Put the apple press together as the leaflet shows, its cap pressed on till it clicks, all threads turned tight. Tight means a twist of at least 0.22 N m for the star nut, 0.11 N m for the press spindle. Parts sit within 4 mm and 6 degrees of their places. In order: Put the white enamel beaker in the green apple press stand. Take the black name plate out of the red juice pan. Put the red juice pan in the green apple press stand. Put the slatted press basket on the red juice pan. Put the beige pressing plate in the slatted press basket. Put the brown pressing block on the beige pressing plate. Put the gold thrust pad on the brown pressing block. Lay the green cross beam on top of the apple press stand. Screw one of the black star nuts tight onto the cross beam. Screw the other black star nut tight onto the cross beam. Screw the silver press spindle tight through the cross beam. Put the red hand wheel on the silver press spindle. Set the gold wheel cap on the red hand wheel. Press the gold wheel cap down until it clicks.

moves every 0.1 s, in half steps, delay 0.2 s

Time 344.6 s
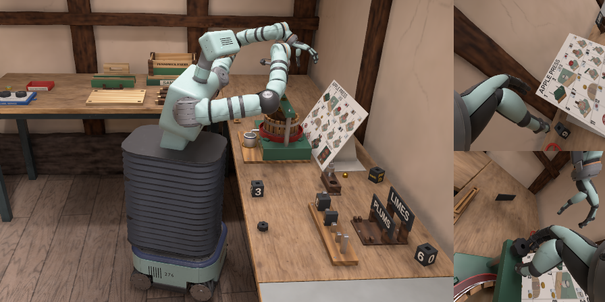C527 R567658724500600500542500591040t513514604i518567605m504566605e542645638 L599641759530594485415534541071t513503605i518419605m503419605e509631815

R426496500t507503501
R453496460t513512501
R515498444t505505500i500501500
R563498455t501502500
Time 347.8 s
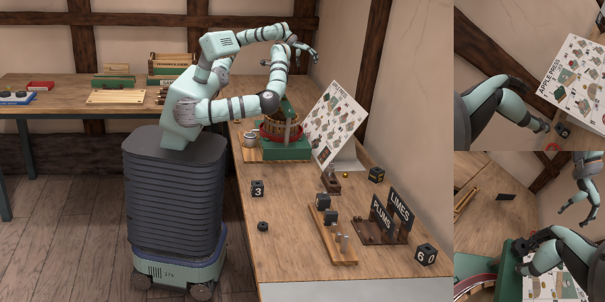C527 R568659724500600500542500591040t513514604i518567605m504566605e542646638 L599641759530594485415534541071t513503605i518419605m503419605e509632815

R427494501i500501500m500501500
R454496458t511512501
R515498444t503505500
R563498455
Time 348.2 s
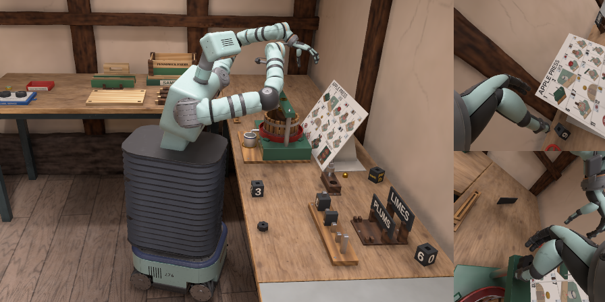C527 R558659729500600500542500591041t512511604i518564605m503565605e542644638 L599640759531594485415534541071t513503605i518419605m503419605e509631815

R567500497t499500500m499491499
R540500537i499492500m499494500
R479496554i500497500m500498500
R435494544i500499500e496496529
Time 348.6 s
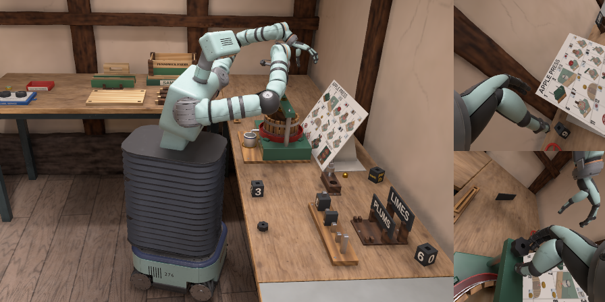C527 R568659724500600500542500591040t513514604i518567605m504566605e542646638 L599641759530594485415534541071t513503605i518419605m503419605e509632815

R454496505m500501500
R492496474t512512501
R510496473t507510500
R508498486t502504500
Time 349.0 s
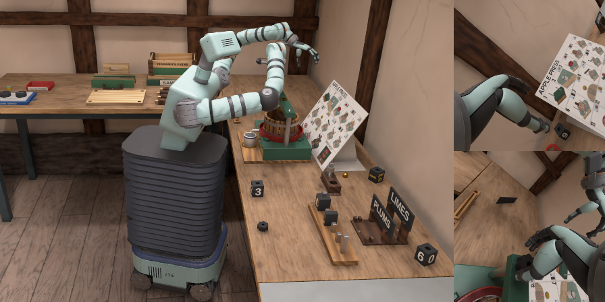C527 R562659730500600500542500591042t511510605i518564605m503565605e542645641 L599640758531594485415534541071t513503605i518419605m503419605e509631815

Rt499501500
R497496498t497500500
hold
Rt497500500
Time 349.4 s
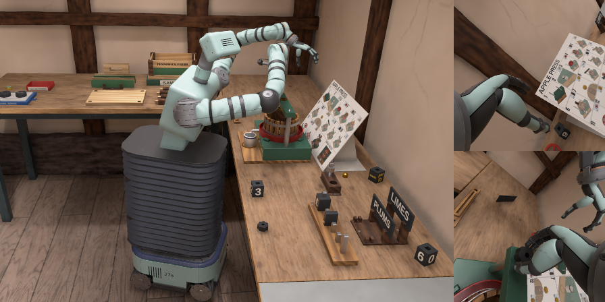C527 R564659727500600500543500590038t515515605i518564605m503565605e542645640 L599641758530594485415534541071t513503605i518419605m503419605e509631815

hold
R498496496
Rt499500499
hold
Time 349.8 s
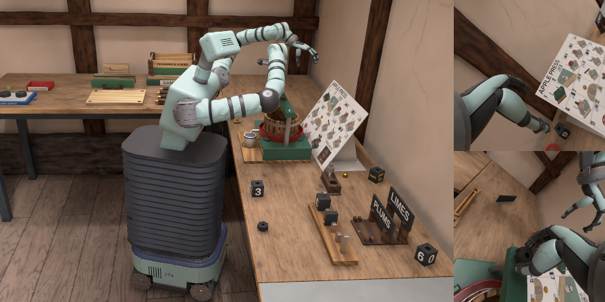C527 R563659727500600500543500590038t512514605i518564605m503565605e542645640 L599641759531594485415534541071t513503605i518419605m503419605e509631815

Rt501499500
hold
R492498511
R479498534
R469496522t500501500
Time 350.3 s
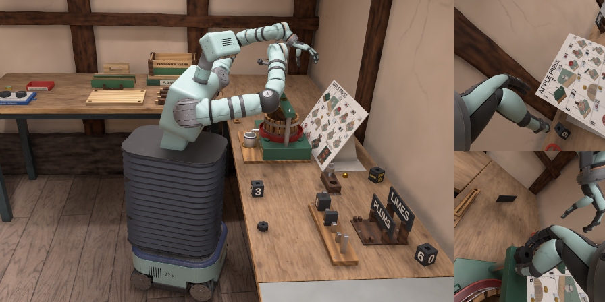C527 R563659727500600500543500590039t512513604i518564605m503565605e542645640 L599641758531594485415534541071t513503605i518419605m503419605e509631815

R465496477
R495498444
R544498441
R566498474
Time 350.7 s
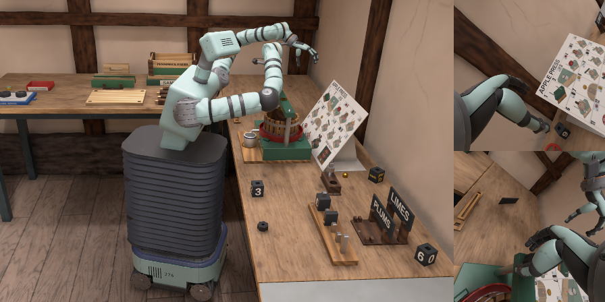C527 R558659727500600500543500590039t513513605i518564605m503565605e542644640 L599641759531594484415534541071t513503605i518419605m503419605e509631815

R557500520m499490499
R510498547i499494500m500497500
R451496553i500499500
R427496521
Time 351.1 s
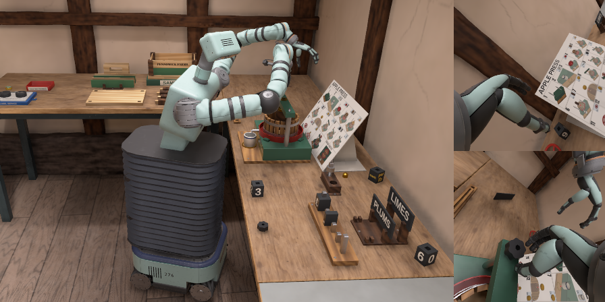C527 R569659728499600500542500591039t512513604i518565605m503564605e542645643 L599641758530594485415534541071t513503605i518419605m503419605e509632815

R436496475t511509501
R484498448t507508500
R543498445t502503500e505524466
R570500472t499500500
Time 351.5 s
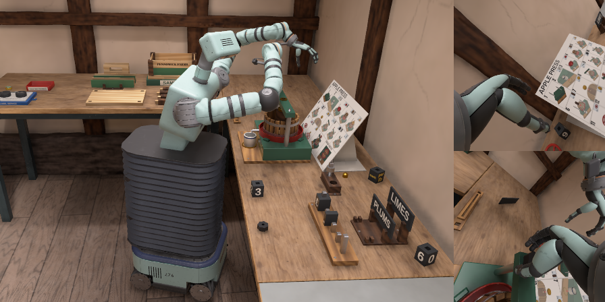C527 R558659727501600500542500591040t513513605i518565605m504566606e542644640 L599640759531594484415534541071t513503605i518419605m503419605e509631815

R560502517m499489498
R511498546i498494500m500497499
R451496553i499498500
R426496522t501501500m500501500
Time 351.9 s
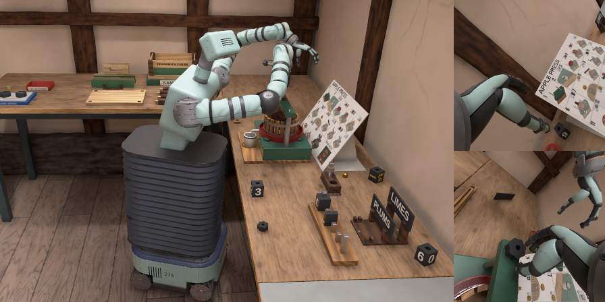C527 R569659727499600500542500591038t513514605i518566605m504564605e542646640 L599641758530594485415534541071t513503605i518419605m503419605e509631815

R435496477t510509501i500501500
R485496446t507509500
R546498442t502503500
R570500472
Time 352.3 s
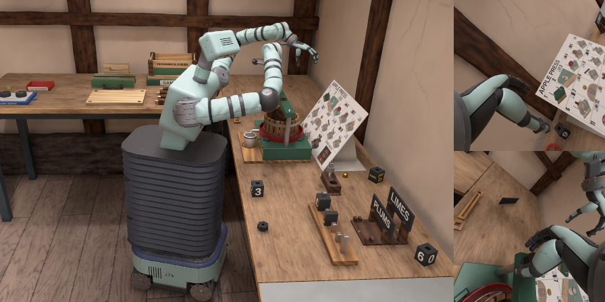C527 R558659726500600500542500591041t513514605i517565605m504569606e542645637 L598640759531594484415534541071t513503605i518419605m503419605e509631815

R560500517t499499500i499494500m499489499
R510498547i500495500m499496500
R451496553m500499500
R441494526m500501500
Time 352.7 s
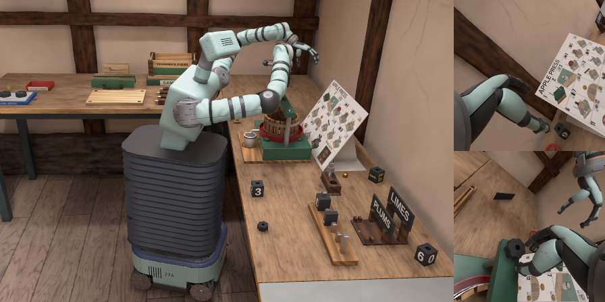C527 R569659728499600500542500591039t512513605i518565606m504564605e542645643 L600641758530594485415534541071t513503605i518419605m503419605e509631815

R474496485t512508501
R503496470t513512501
R508498479
Rt500502500
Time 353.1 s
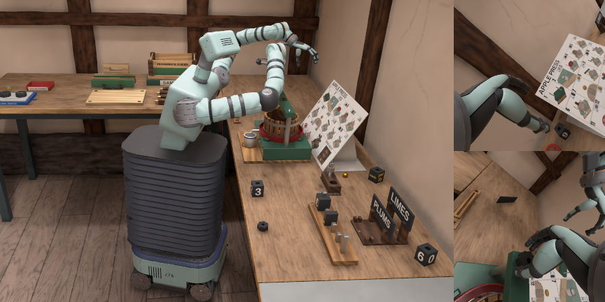C527 R563659728500600500542500591039t513513605i518565606m504565605e542645640 L599640759531594485415534541071t513503605i518419605m503419605e509631815

Rt498499500
Rt497499500
Ri500494500m500495500
hold
Ri500494500m500495500
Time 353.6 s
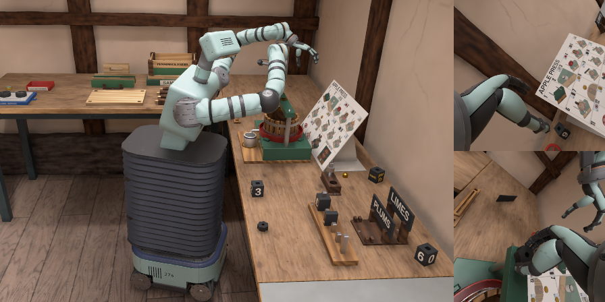C527 R563659727500600500543500590038t514514605i518565606m504565605e542645640 L599641758530594485415534541071t513503605i518419605m503419605e509631815

Ri500499500m500495500
Rm500495500
Rt500501500i500498500m499500500
Rt501512498i499491498m500497499
Rt501522495i499485496m500494498
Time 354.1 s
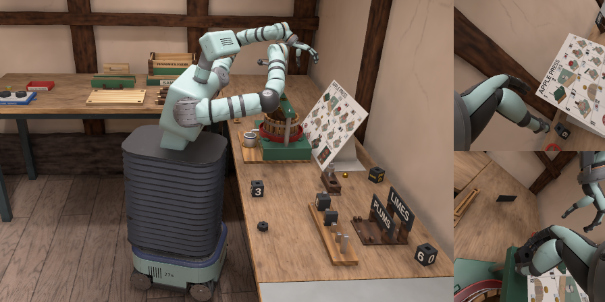C527 R563659727500600500543500590031t513515605i518559606m503559605e542645640 L599641759531594485415534541071t513503605i518419605m503419605e509631815

Ri499485496m501493498
Rt502521494i499483495m501492497
R498496496500510500500t502521495
R498496496500524500500e499494502
R497496498500534500500t502522494i499482495m500492497
R500496497500538500500t504525493i499481494m500491497
R501496496500540500500t507528491i499480493m500489496
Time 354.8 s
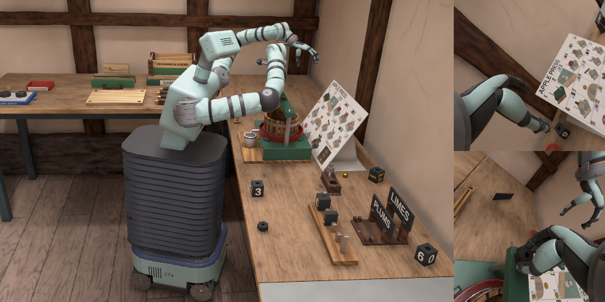C527 R563659727500600500553500585029t511517604i518558606m504558605e542643640 L599641759531594485415534541071t513503605i518419605m503419605e509631815

R501496496501540498500t509529490i499480493
R501496496501540498500
R501496496500540500500t510530490
R501496496500540500500
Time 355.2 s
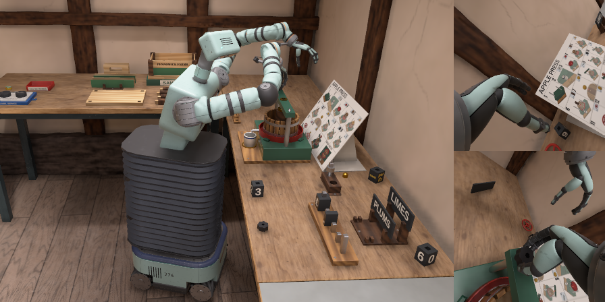C527 R563659727500600500575500566028t508517604i519557605m504558605e540636640 L599641759531594485415534541071t513503605i518419605m503419605e509631815

R498496496500542500500t512529490
R499496494500532500500
R499496494500516500500t515530490m499488496
hold
